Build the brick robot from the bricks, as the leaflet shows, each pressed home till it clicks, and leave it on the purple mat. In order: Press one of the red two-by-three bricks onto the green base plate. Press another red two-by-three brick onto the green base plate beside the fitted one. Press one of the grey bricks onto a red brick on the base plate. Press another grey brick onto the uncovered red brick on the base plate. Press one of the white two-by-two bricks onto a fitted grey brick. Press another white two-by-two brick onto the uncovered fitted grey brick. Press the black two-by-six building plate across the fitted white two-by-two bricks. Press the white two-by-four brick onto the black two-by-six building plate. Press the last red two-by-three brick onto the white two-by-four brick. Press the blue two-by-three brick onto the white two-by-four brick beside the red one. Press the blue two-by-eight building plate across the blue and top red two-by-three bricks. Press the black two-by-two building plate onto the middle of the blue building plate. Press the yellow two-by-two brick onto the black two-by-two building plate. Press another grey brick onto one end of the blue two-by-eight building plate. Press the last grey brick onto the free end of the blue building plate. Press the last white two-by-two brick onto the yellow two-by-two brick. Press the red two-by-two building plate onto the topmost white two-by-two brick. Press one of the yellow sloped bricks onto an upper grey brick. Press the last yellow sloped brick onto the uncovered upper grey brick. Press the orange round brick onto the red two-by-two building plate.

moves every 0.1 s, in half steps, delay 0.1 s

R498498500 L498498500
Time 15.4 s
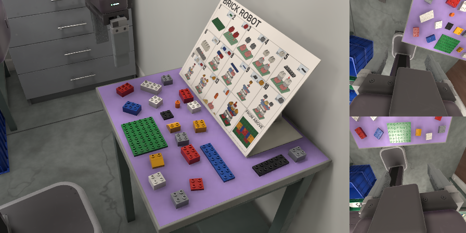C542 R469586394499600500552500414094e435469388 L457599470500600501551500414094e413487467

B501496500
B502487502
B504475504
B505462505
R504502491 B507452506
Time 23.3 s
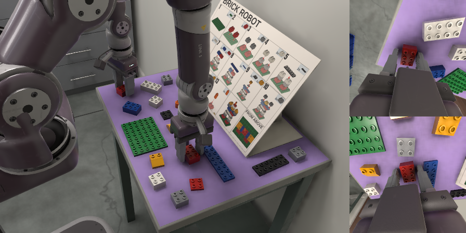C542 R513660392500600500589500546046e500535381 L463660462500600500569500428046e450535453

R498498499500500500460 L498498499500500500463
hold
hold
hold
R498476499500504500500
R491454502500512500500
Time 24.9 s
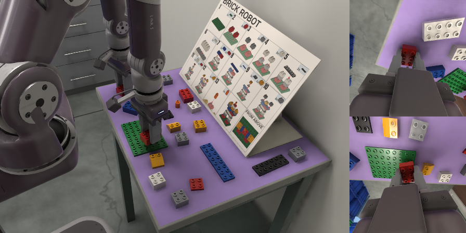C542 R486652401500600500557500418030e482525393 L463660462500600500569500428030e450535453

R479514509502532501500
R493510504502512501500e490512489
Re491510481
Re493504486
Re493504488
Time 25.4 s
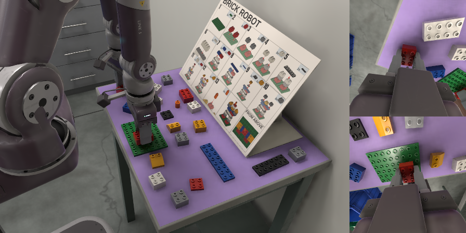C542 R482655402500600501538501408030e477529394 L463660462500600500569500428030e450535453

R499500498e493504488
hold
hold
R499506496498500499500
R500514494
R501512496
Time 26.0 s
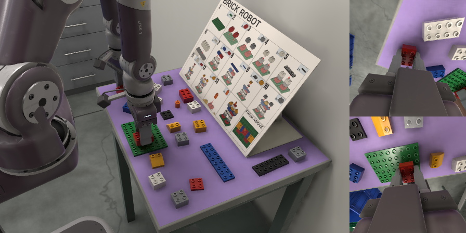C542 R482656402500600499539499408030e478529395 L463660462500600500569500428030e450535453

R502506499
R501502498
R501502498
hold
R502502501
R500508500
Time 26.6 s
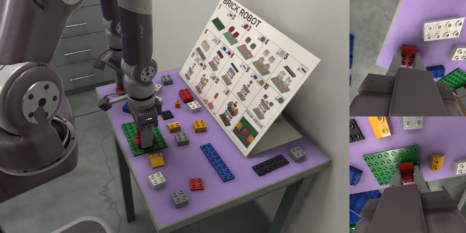C542 R483658402500600499539499408030e478531395 L463660462500600500569500428030e450535453

R499514498
R499518498
R499518498
R499516498
hold
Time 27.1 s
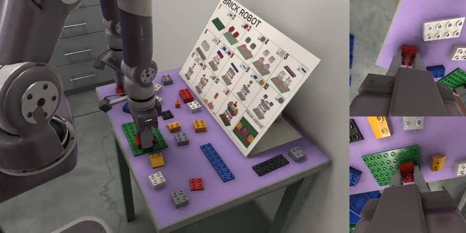C542 R483659402500600500539500408030e479532395 L463660462500600500569500428030e450535453

R499508498
R499502498
R499500498
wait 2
R497500497500500500511
hold
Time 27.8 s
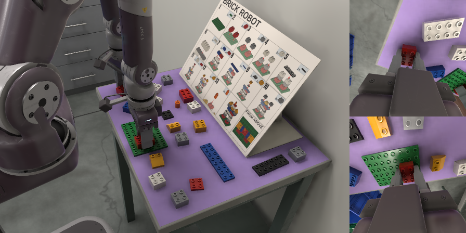C542 R483659402500600500539500408030e478532395 L463660462500600500569500428030e450535453

hold
hold
R500494500 L499496498
R500476500 L499480496
R502458494500500500504 L501462490500502500500
R513450466 L510458463500508500500
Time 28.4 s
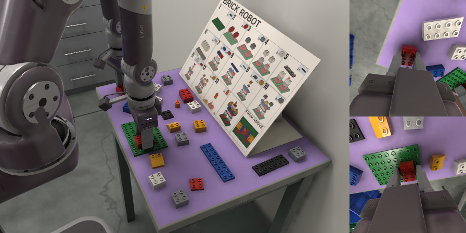C542 R483657402500600500539500408041e478530395 L463658462500600500569500428030e449533452

R529454437500498500500 L520466433500516500500
R541474416 L526480412500522500500
R544496404500496500500 L527492406500522500500
R545508400 L529498406498522499500
R543512400498498499500 L527500408498522501500
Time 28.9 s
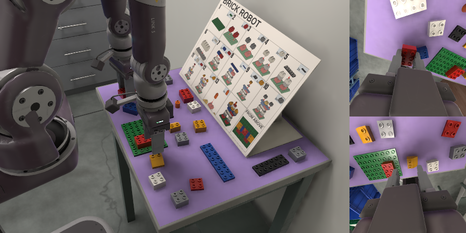C542 R491648386500600500540500409045e484521380 L468651445501600501558501419030e451526438

R541514401498498499500 L527502408498524499500
R539514407498498499500 L528504412498522499500
R531512421498498499500 L522512427498518499500
R522508440 L514518446498512499500
R512506464 L506516471498508499500
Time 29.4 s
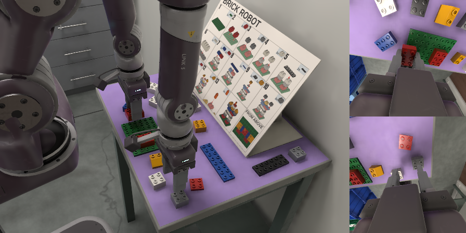C542 R503651362499600500543500410045e498524361 L476653422500600501541501409030e456528420

R504502485 L500510492
R499500496
L498500501
hold
hold
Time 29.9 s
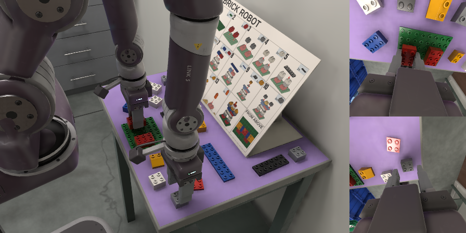C542 R505651357499600499543500410045e501524357 L477655418500600500538500407030e457531418

R498508499500498500500 L499506496
R499518502 L500512494
R499528502 L501510498
R499532502 L500506500
R498526501 L500502500
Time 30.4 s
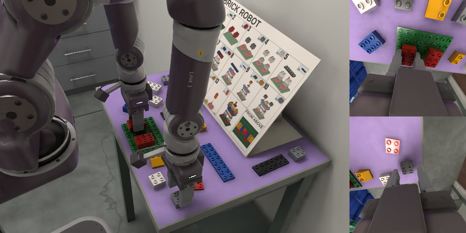C542 R505655357499600499543500410045e504528357 L477657417500600500538500407030e458533417

R496518501 L500500500
R498508499 L499500502
R498502499 L499502502
L498508501
R498500501500500500460 L498514501
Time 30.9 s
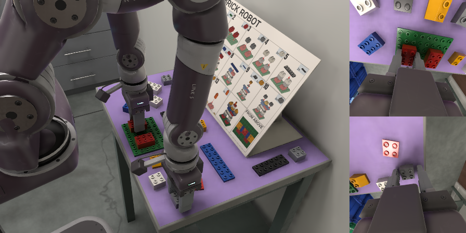C542 R505660357499600499543500410045e506533358 L478658417500600500538500407030e459533417

R498500501500500500460 L498518501
R499498502500500500460 L496520501
R500498500 L496518501
L496516501
L496510501
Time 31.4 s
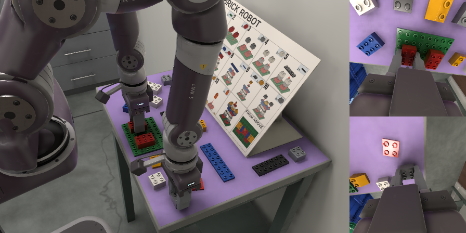C542 R505660357499600499543500410030e506533358 L478658417501600500538500407030e459534417

R499498502 L496502501
L496500501
hold
L496500499
hold
hold
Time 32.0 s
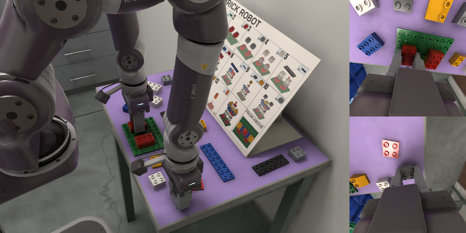C542 R505660357499600499543500410030e506533358 L478658417501600500538500407030e459534417

hold
hold
R498498501
hold
hold
hold
L498500501500500500511
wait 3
R498488501 L498486499
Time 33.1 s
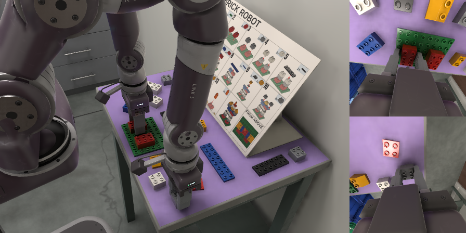C542 R505660358499600499543500410030e506533358 L477659417500600500538500407041e459534417

R495468503 L498466499
R486458521 L504452518500500500504
R473460555500502500500 L514448547
R462470581500504500500 L523460577500502500500
R457484592 L531482593
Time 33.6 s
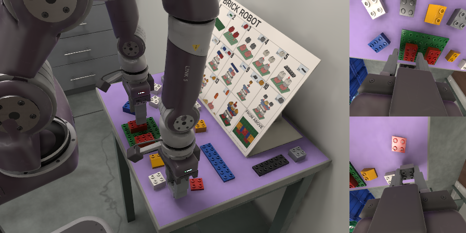C542 R503653363500600499543499410030e500526363 L479650421500600500538500407045e455527421

R457494592502502501500 L533500600500502500500
R459496592 L535504601
R456494594501502502500 L531506599502504501500
R456494596501504502500 L533508600
R462494587e445502541 L533508600502502499500e508522533
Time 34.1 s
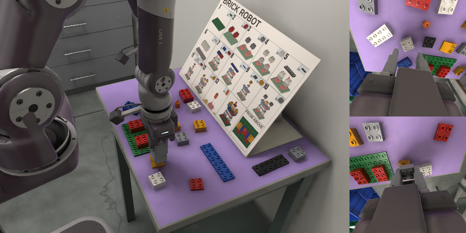C542 R491651386500600498540499409030e487524383 L488648448500600499536499407045e456530438

R470494573502502501500e451502522 L533508600502502499500e504518530
R481492549e464502509 L530508591e506522531
R487496525e481502507 L526506573501502498500
R493500511e495502505 L518506550
Re498502499 L509502527e503514513
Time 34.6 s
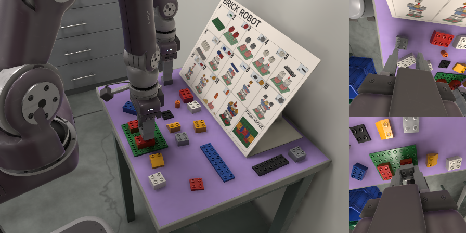C542 R484651402500600499539499408030e477525391 L496650472500600500534500406045e457539451

L503498511
hold
hold
hold
hold
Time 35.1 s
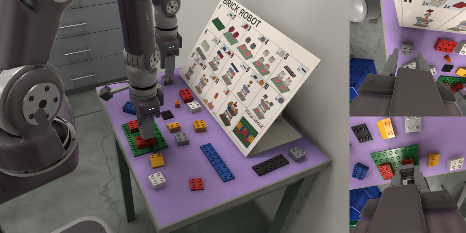C542 R484651403500600499539499408030e476525391 L497651476501600500534500406045e457540453

hold
R501498498
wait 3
R499506496 L498510499
R499512496 L498522501
R501510498 L498530501499500502500
R501504498 L498532499
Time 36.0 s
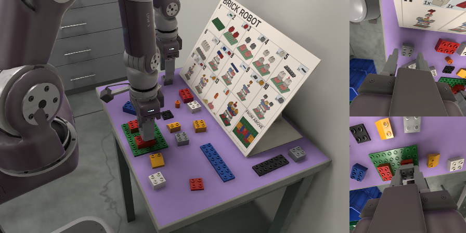C542 R484652402499600499539499408030e477526391 L497653476501600500534500406045e458542454

R501502498 L499526498
L499518498
R502500501 L499510498
R502502501
R501506498
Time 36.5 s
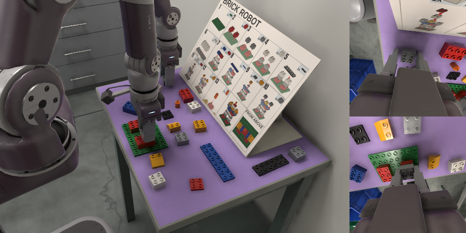C542 R485653402500600499539499408030e478527391 L497660476500600500534500406045e459548455

R499512498 L500498500501500498460
R497514497 L500498500500500500460
R497514497 L498498499500500500464
R497514497
hold
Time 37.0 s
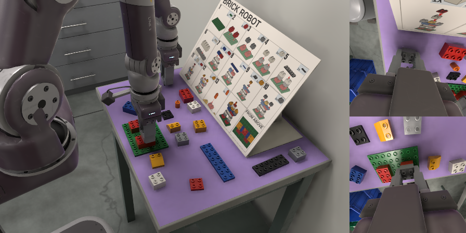C542 R485654402500600499539499408030e478528392 L497660476500600500534500406030e459548455

R497508497 L501500498
R497502497
R497500497
hold
hold
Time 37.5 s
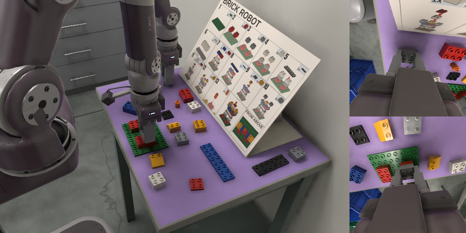C542 R484654402500600499539499408030e478528392 L497660476500600500534500406030e459548455

R499500498500500500511
hold
hold
hold
R498494499 L499496498
R498480499 L497478497500502500500
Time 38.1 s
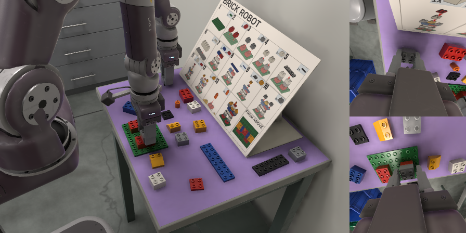C542 R484654402500600499539499408041e478528392 L497660476500600500534500406030e459548455

R500462494500500500504 L496460491500508500500
R506454471500498500500 L488456461500528500500
R513460445500496500500 L478462428500552500500
R516484424500494500500 L473476408502566501500
R519508414500492500500 L470490403499572502500
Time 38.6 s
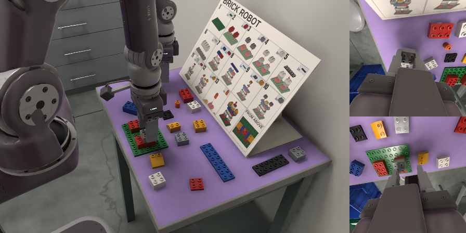C542 R486645395500600500541500409045e478520385 L494651466501600501507501400030e458538450

R522522411500492500500e557514466 L470498403499574502500
R521524414498494499500e564520470 L470498403499574502500e499480444
R517520428498494499500 L470498403498574499500e495482441
R509516444 L468498402498574499500e497486441
R503508466499498498500 L468496402498574501500e500486438
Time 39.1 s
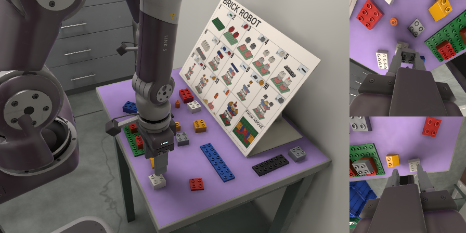C542 R492650374499600500546500411045e491523375 L486651440501600501443501418030e457530434

R501504482 L470498405499572502500e498488437
R500502494 L474500420498560499500e497494448
R498500499500500500500 L481500441498544499500e496494460
L487500463498528501500e498498477
L493498481499514502500e499498487
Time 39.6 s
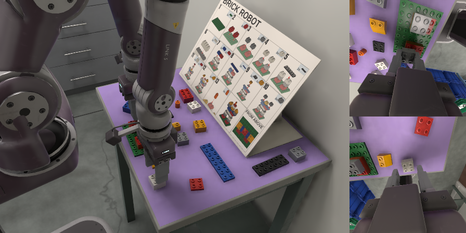C542 R492651370499600500547500412045e494524372 L480650419500600500409501459030e457527419

L496498493500506500500e499498496
Le500500500
hold
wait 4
R498498501
hold
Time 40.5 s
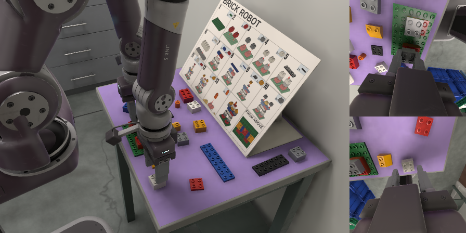C542 R492651370499600500547500412045e494524372 L480650418500600500407500462030e456527418

hold
hold
R498510499 L498504501
R499520498 L497510503
R499528498 L497510503
R500532500 L498506499501500498500
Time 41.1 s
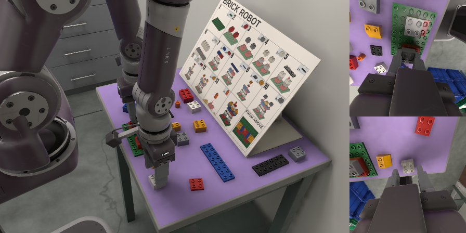C542 R492654370499600500547500412045e496527373 L480652418500600500407500462030e457528418

R498526499 L499504498
R498516499
R498508499 L499500498
L499502498
R498500499 L498506499
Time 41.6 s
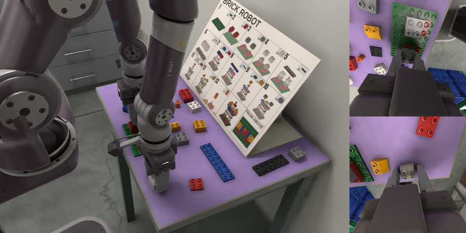C542 R492660370499600500547500412045e499533375 L480653418501600500407501462030e457529418

R498500499500500500460 L498512501
R498500499500500500460 L498514501
R500498500500500500464 L498514501
L498514501
hold
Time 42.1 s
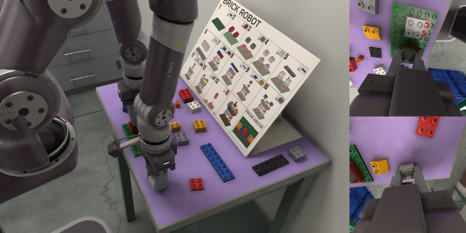C542 R492660370499600500547500412030e499533374 L480654418501600500407500463030e458530418

L498508501
L498502501
R498498501 L498500501
hold
hold
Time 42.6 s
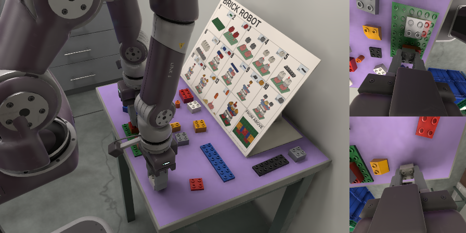C542 R492660370499600500547500412030e499533374 L480654418501600500407500463030e458530418

hold
L496500501500500500511
hold
hold
hold
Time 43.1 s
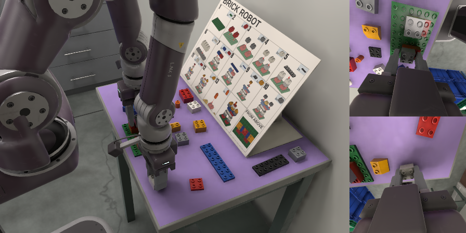C542 R492660370499600500547500412030e499533375 L480654418500600500407500463041e458530418

R498490501 L500488500
R497474505 L500472500
R493460525500502500500 L501458511500492500504
R486456552500506500500 L510452532500480500500
R480458573500506500500 L517468554500470500500
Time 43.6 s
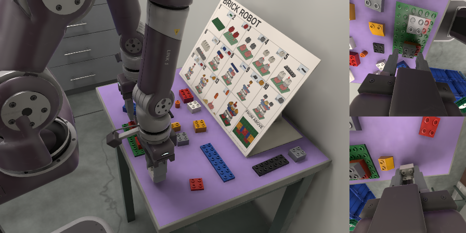C542 R491654374500600500546500411030e495528375 L480647420501600500409501459045e455526418

R478462581500506500500 L522496572500462500500
R482470574500506500500e461474539 L523512568500462500500e505512528
R487480557499506502500e482488522 L517514552500468500500e510520534
R490484545 L514512541500476500500
R491484541500504500500 L512512534502480501500
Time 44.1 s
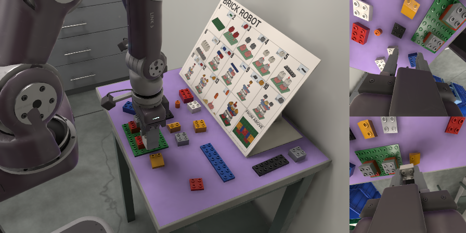C542 R487647391499600499541499409030e483520386 L486647436500600499426500433045e455527429

R489486541 L512512534502478499500
R488494544500504500500 L512512539501476498500
R490502539501504498500 L511512536501480498500
R492506521 L506508524502488501500
R497504505 L501502511502494501500
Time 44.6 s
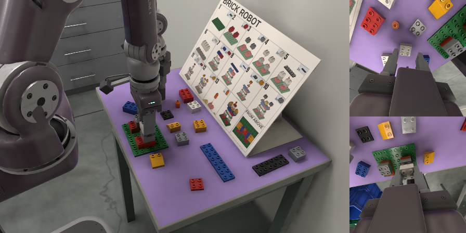C542 R485645402500600499538499407030e478519391 L489651445501600500440500420045e457531436

R498502499
R499500498 L501498498
Re514498518
Re511500513
Re510500515
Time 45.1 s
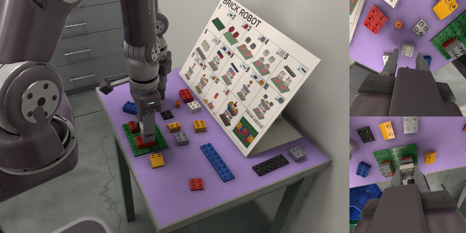C542 R485646402500600499538499407030e478520392 L489651446500600500441500419045e458532437

Re508500515
Re509500513
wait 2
R498506499 L496508501
R499512498 L496520501
R499510498 L496530501
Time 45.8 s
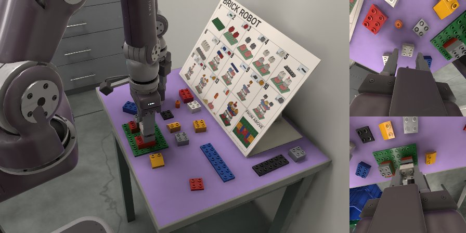C542 R485647402500600499538499407030e478520393 L489652446500600500441501419045e458533437

R499506498 L498534499
R500502500 L498526499
L498516499
R502502501 L498510499
hold
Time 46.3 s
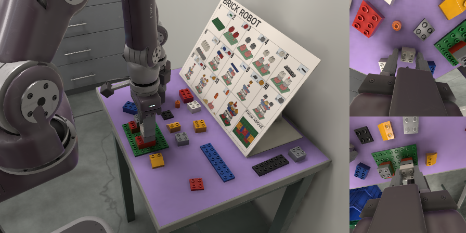C542 R485648402500600499538499407030e479522393 L489659447500600500441500419045e460539438

R500508500
R498512499 L501498498500498500460
R499514498 L501498498500498500460
R499514498 L498498499500500500460
hold
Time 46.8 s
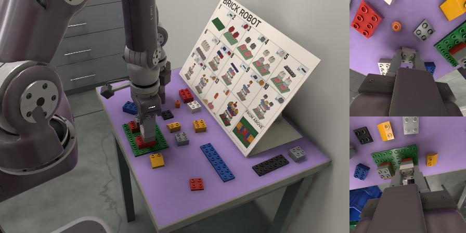C542 R485649402500600499538499407030e479523394 L489660446500600500442500419030e461539438

hold
R499508498
R499502498
hold
R498500499
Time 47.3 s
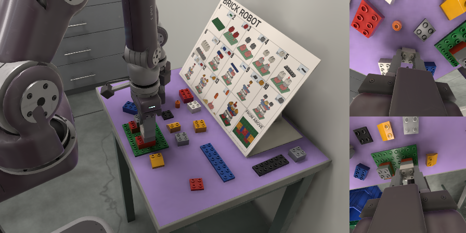C542 R485649402500600499538499407030e479523393 L489660447500600500442500419030e461539438

hold
hold
R499500498500500500511
hold
R498500499
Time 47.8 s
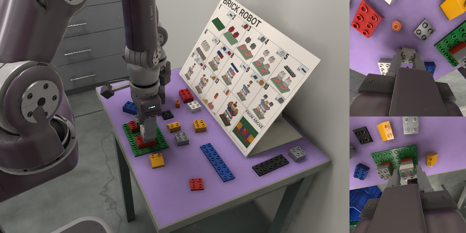C542 R485649402500600499538499407041e479523393 L489660447500600500442500419030e460539438

hold
R498488499 L499490498
R499468498 L499472498
R515452492501500498504 L494456484500508500500
R546450483503498495500 L486448461500522500500
R574466472505498489500 L479450439500534500500
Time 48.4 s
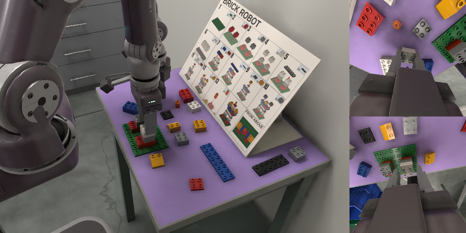C542 R486643402500600499538499407045e478518390 L489655445501600500440501420030e459534436

R592492465506498487500 L476460427500540500500
R601508465506496485500 L474470420499544502500
R602514465504496485500 L474476420499546502500
R601514465505498483500 L474484427499542502500
R601514465507498483500 L478496442499534502500
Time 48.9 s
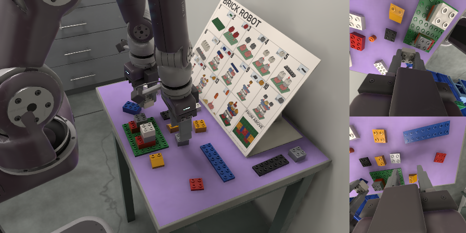C542 R509642393511599505540500409045e488518377 L483645427501600501415501447030e454524423

R601514465507498483500 L485504463498522501500
R601514465505498483500 L492508483498510499500
R602514467505496483500 L497508495
R601514469507496483500
R603514480507498483500
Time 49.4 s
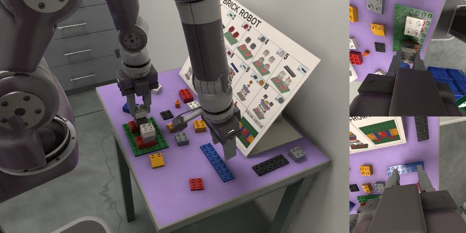C542 R536647384524597511543500410045e498527366 L480645418501600501407501463030e453523418

R605514495507498483500
R595514509506498485500
R576510518506498487500
R549504517505498491500
R528500512
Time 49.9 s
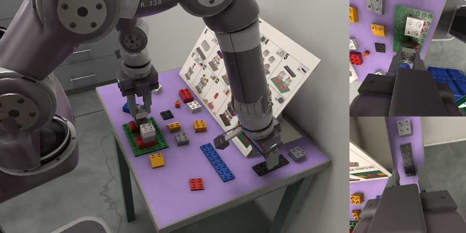C542 R561652383535592518545500411045e510537362 L480645418501600501407501463030e453523417

R512498507501500496500
hold
L498498501
hold
hold
